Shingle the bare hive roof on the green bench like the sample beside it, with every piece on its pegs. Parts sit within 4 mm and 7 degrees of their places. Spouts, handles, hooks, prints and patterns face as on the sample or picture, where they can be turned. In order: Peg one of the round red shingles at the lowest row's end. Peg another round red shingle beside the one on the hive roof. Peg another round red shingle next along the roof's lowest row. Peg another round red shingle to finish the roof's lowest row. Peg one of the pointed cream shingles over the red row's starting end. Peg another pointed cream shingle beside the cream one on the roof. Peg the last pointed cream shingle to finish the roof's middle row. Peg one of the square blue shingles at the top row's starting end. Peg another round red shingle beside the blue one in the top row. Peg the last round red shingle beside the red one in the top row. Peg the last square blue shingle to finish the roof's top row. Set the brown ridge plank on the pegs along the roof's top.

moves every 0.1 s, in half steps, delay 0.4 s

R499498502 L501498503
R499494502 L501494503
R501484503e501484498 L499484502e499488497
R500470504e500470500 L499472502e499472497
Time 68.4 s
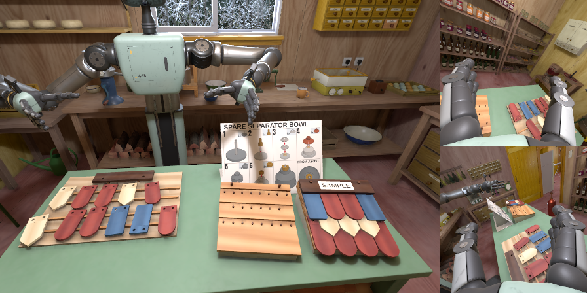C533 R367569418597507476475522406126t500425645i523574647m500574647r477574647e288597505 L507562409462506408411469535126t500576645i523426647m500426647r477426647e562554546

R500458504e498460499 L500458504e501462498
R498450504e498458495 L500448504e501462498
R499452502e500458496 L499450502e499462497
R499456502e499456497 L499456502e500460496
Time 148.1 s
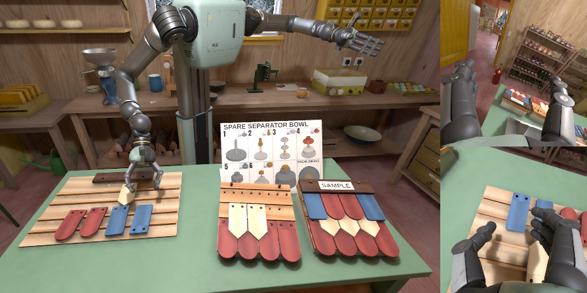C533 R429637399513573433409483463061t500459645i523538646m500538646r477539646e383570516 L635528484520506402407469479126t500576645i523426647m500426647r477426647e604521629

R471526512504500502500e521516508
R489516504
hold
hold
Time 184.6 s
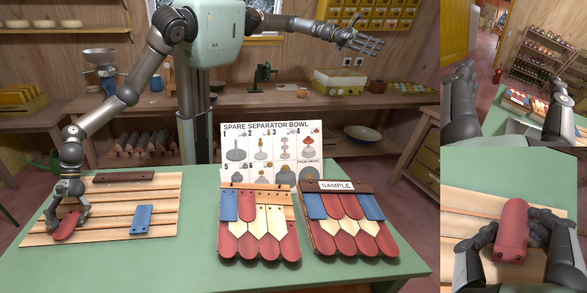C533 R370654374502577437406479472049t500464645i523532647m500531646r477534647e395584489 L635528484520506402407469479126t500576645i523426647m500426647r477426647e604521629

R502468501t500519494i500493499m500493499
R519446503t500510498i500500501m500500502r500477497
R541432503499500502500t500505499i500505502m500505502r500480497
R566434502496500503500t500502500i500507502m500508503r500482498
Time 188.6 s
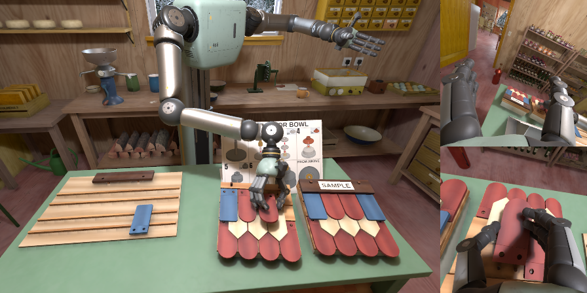C533 R538632374494574433404477483038t500468645i523524645m500524645r477535647e455581438 L635528484520506402407469479126t500576645i523426647m500426647r477426647e603520630

hold
R495498502t500505499r500490499
Rt500506499i500499500m500499500
R496498500t500507499r500490499
Rr500491499
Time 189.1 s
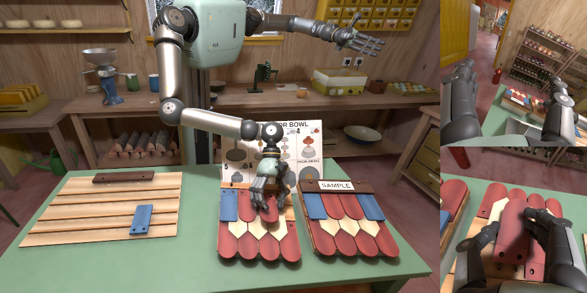C533 R538632374494574432404477483041t500467645i523526646m500526646r477536647e455581438 L635528484520506402407469479126t500576645i523426647m500426647r477426647e603521630

Rt500506499
Rt500505499i500501500m500501500r500492499
Rt500504499r500493499
Rt500503499i500502500m500502500
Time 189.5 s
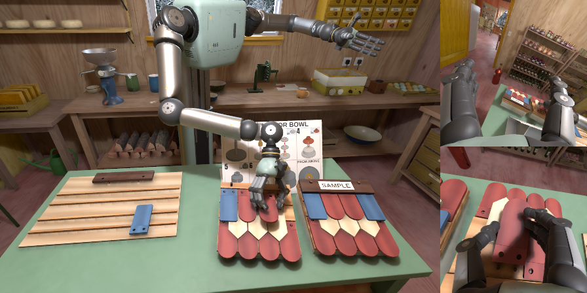C533 R538632374494574432404477483041t500467645i523526646m500526646r477535647e454581438 L635528484520506402407469479126t500576645i523426647m500426647r477426647e603521630

hold
Rt500506499i500499500m500499500r500491498
Rt500509499i500498500m500497500r500489498
Rt500512498i500496499m500496499r500488498
hold
R497498505t500508499i500499500m500499500r500490499
R497496514502500501500t500505499i500502501m500502501r500491499
R500498522t500504499r500491499
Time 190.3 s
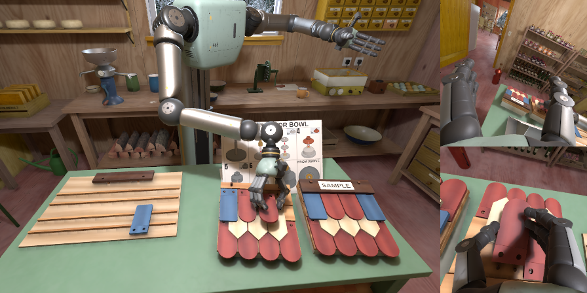C533 R538632374494574432404477483042t500466645i523526646m500526646r477534647e454581438 L635528484520506402407469479126t500576645i523426647m500426647r477426647e603521630

R501500530502500501500t500503499i500502500m500502500r500492498
R498502526i500502500m500502500r500492499
R497506514t500503500r500493499
R497508505t500505499r500491499
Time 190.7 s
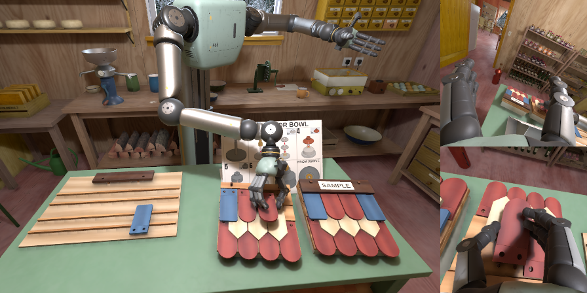C533 R538632375494574433404477483039t500468645i523524646m500524646r477536647e454581438 L635528484520506402407469479126t500576645i523426647m500426647r477426647e603521630

R499510502t500508499i500498500m500498500r500489499
Rt500510498r500489498
R497502501
R497500501t500508499r500491499
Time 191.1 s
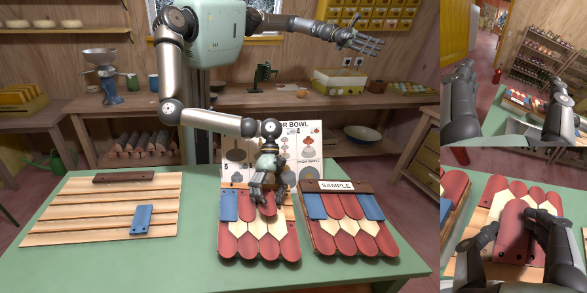C533 R538633380494574433404476482042t500466645i523526646m500527646r477535647e454582438 L635528484520506402407469479126t500576645i523426647m500426647r477426647e603521630

Rt500505499i500501500m500501500r500491499
Rt500504499i500502500m500502500r500492499
hold
Rt500503500i500502500m500502500r500493499
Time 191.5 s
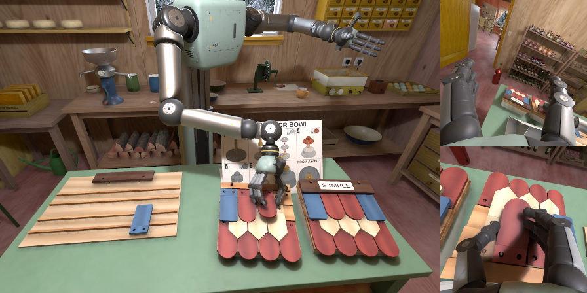C533 R538634380494574433404476483040t500467645i523525646m500525646r477535647e454582439 L635528484520506402407469479126t500576645i523426647m500426647r477426647e603521630

Rt500504500i500501500m500501500r500492499
Rt500506499i500499500m500499500r500490498
Rt500503499i500499500m500499500r500495499
R497496501t500501500r500501500
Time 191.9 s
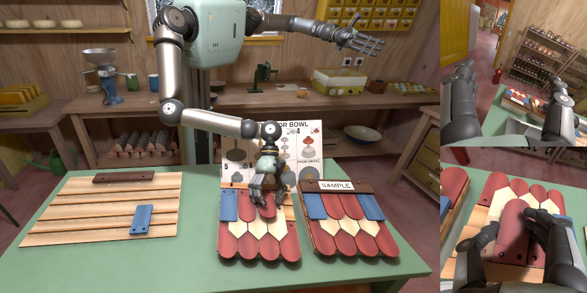C533 R538634380494574433404476482042t500467645i523526646m500526646r477535648e454582439 L635528484520506402407469479126t500576645i523426647m500426647r477426647e603521630

Rt500499500i500501500m500501500
Ri500502500m500502500r500501500
Rt500499500r500501500
Rt500498500i500503500m500503500r500501500
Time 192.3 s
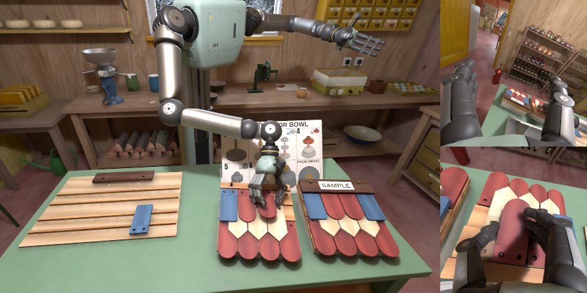C533 R538634380494574433404476482042t500466645i523526646m500526646r477535647e454582439 L635528484520506402407469479126t500576645i523426647m500426647r477426647e603521630

R496490500t500495500i500506500m500506500r500505500
R492476498501500503500t500494499i500510500m500510500
R482468495501496507500r500503499
R468466493501490516500t500498500m500506500r500500499
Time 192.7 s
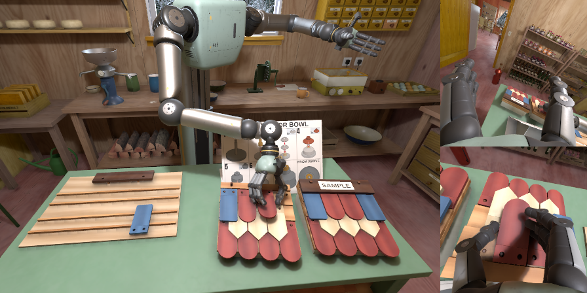C533 R538634380494574433404476482045t500465645i523528646m500528646r477537647e454582439 L635528484520506402407469479126t500576645i523426647m500426647r477426647e603521630

R459472493502488519500r500498499
R462478492500490513500r500498500
R473488495501494507500
R487496498
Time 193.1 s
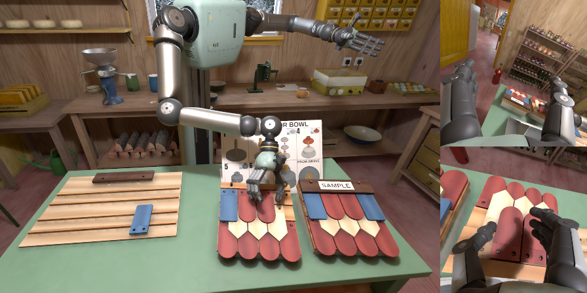C533 R536629380492574434406473480059t500460645i523537646m500537646r477541647e453581438 L635528484520506402407469479126t500576645i523426647m500426647r477426647e603521630

hold
hold
hold
R497498501
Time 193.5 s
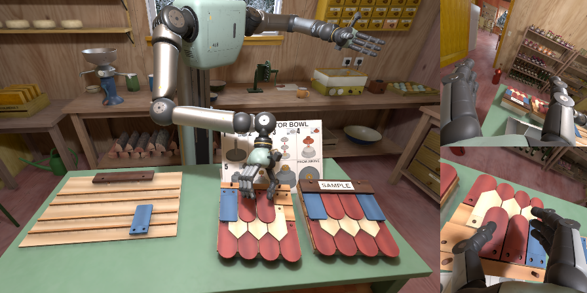C533 R529625379490574434410464474061t500460645i523538646m500538646r477539647e447581437 L635528484520506402407469479126t500576645i523426647m500426647r477426647e603521630

Ri500501501
Rt500495502i500511502m500506502r500509501
Rt500483503i500529501m500517503r500526501
Rt500474502i500546493m500528501r500543495
Rt500471498i500543488m500528498r500546487
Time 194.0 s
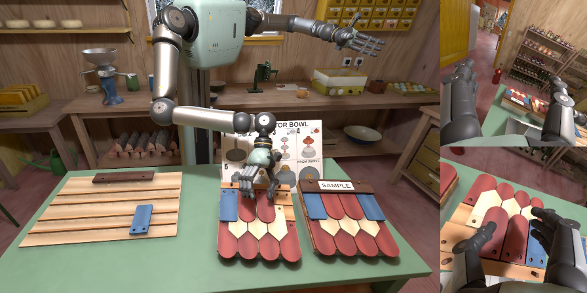C533 R530626379490574434410464474061t500460645i523538646m500538646r477539647e447581437 L635528484520506402407469479126t500576645i523426647m500426647r477426647e603521630

Rt500480497i500531486m500519497r500534485
Ri500516490
Rt500494498i500511492m500504499r500511492
Rt500496499i500508494r500507494
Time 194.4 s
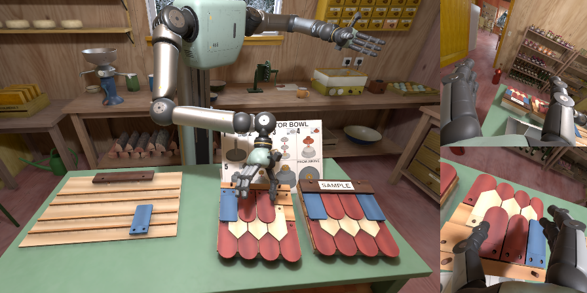C533 R529626379490574434410464474100t500441648i523574646m500560649r477572646e447581437 L635528484520506402407469479126t500576645i523426647m500426647r477426647e603521630

R496496500t500502500i500506495m500498500r500505496
R487490500t500508500m500494500
R473482500503498504500t500512500i500501499m500491500
R448482496512492508500t500510500m500490500
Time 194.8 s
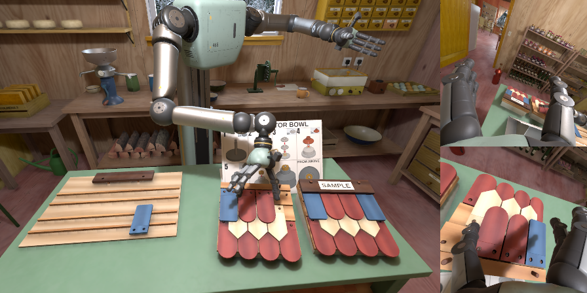C533 R529626379490574434410464474126t500427645i523598633m500574647r477599632e447581437 L635528484520506402407469479126t500576645i523426647m500426647r477426647e603521630

R427486490520482513500t500508500m500490500
R419492483525470513500t500506500m500490500
R421496480524464510500t500506499m500489500
R424498477521460506500t500505499m500489500
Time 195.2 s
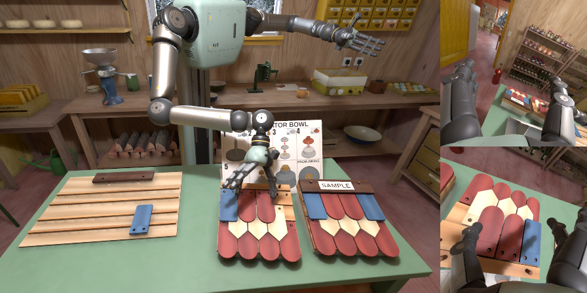C533 R526623379489575435411463472113t500435646i523602629m500566647r477602629e445581437 L635528484520506402407469479126t500576645i523426647m500426647r477426647e603521630

R427500476520456505500t500506499m500489500
R426502478518452505500t500507500m500489500
R425504480519450503500t500508500m500495500
R424506482519446503500t500508500m500496500
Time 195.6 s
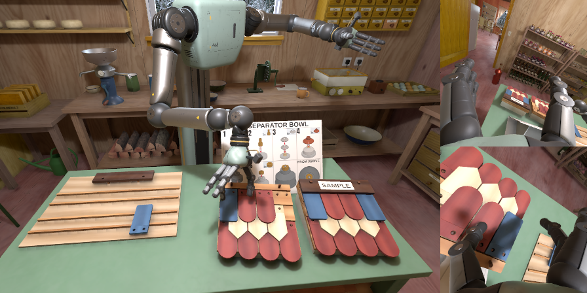C533 R511622376495584446422463449095t500442646i523603629m500555647r477602629e439592453 L635528484520506402407469479126t500576645i523426647m500426647r477426647e603521630

R425508484520442505500t500509500e611478485
R425508489519436507500t500501500m500493499e590466456
R426510491518434509500t500511500i500496504m500476496r500496504e558464440
R428510497515434510500t500499500i500501500m500501500r500501500
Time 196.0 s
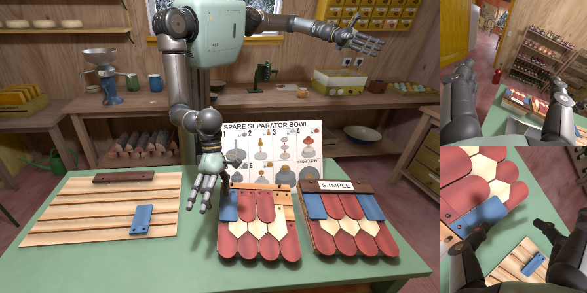C533 R494623372511592463451473417075t500450645i523602629m500543647r477602629e455600472 L635528484520506402407469479126t500576645i523426647m500426647r477426647e603521629

R427508499514432512500t500502500m500507501
R431508503512432511500t500503499i500501499m500509501
R432510506510434512500t500501499i500501499m500505500
R435512509507432513500t500501500e460498477
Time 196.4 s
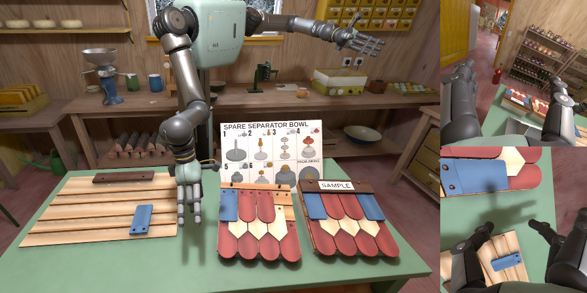C533 R480626370519597484497484401054t500457645i523601630m500529645r477601630e475594465 L635528484520506402407469479126t500576645i523426647m500426647r477426647e603521629

R437514513504432513500i500502498e445514499
R438514516503432513500e443520511
R438516520501432512500e453518514
R437518522497432510500e465516516
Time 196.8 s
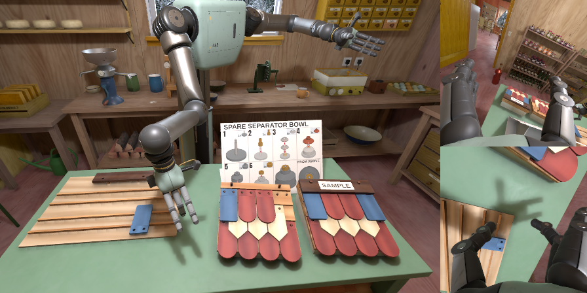C533 R465629371515599501547494412063t500458645i523601631m500539646r477602630e474589454 L635528484520506402407469479126t500576645i523426647m500426647r477426647e603521630

R437522522495432509500
R435526523493430505500
R433530526493432501500
R435540527495442497500
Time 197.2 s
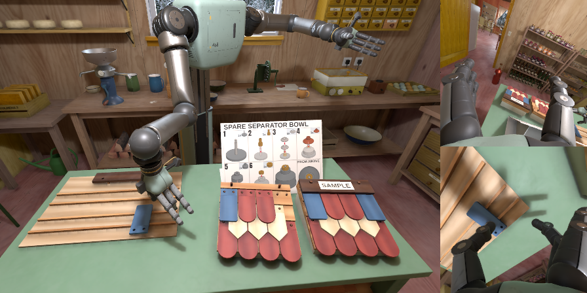C533 R451632375502600507585502447064t500458645i523601631m500540646r477602630e463592455 L635528484520506402407469479126t500576645i523426647m500426647r477426647e603521630

R441548524496456495500
R459546515498474495500
R478536507500492496500
R492518503
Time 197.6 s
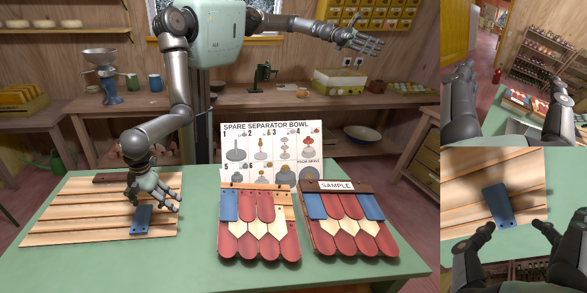C533 R437638380497600502600503495064t500458645i523601631m500540646r477602630e458595460 L635528484520506402407469479126t500576645i523426647m500426647r477426647e603521629

hold
hold
R499498502
hold
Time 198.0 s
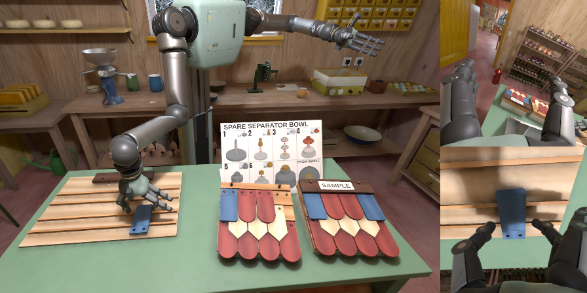C533 R430648383500600500599500511064t500458645i523601631m500540646r477602630e453597463 L635528484520506402407469479126t500576645i523426647m500426647r477426647e603521629

hold
R500500500
hold
hold
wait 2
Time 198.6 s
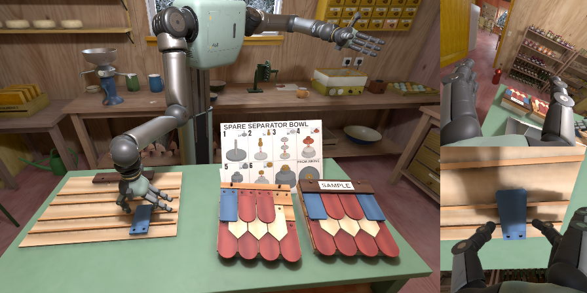C533 R430648383500600500599500511064t500458645i523601631m500540646r477602630e453597463 L635528484520506402407469479126t500576645i523426647m500426647r477426647e603521629

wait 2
R499508502
R496516503
R495526502
R496532503t500502500i500502498m500498500r500501499
R498530504t500505500m500495500
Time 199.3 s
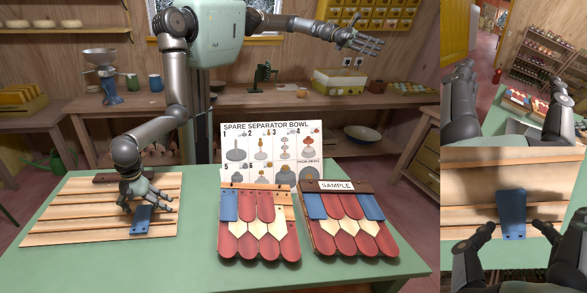C533 R430648383500600500599500511064t500458645i523601631m500540646r477602630e453597463 L635528484520506402407469479126t500576645i523426647m500426647r477426647e603521629

R497520501498502499500
R497510501t500505500m500495500
Rt500505500m500495500
R499500502t500506499i500502498m500491499
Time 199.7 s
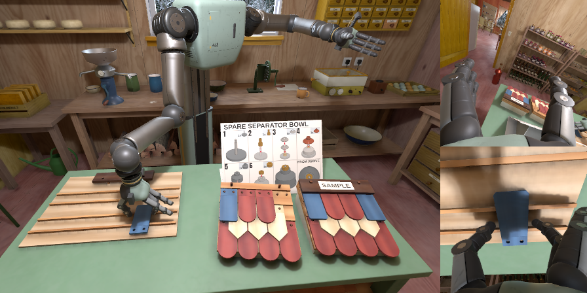C533 R430652383500600500599500511064t500458645i523601631m500540646r477602630e449598465 L635528484520506402407469479126t500576645i523426647m500426647r477426647e603521629

Rt500519496i500499500m500472493r500499501
Rt500531490i500496503m500456482r500496504
R500496500t500534488i500494504m500452478r500493506
R499484502t500534488i500495504r500492506
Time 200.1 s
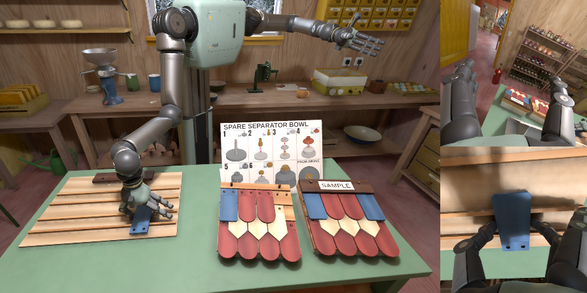C533 R429656383500600500600500510056t500462645i523600631m500536646r477601631e446598466 L635528484520506402407469479126t500576645i523426647m500426647r477426647e603521629

R502466501t500531490i500497502m500455481r500494505
R521444495495508497500t500529491m500458483r500494504
R541428490491520495500t500527492i500499501m500459484r500494504
R559434485492542494500t500526493i500497502m500461486
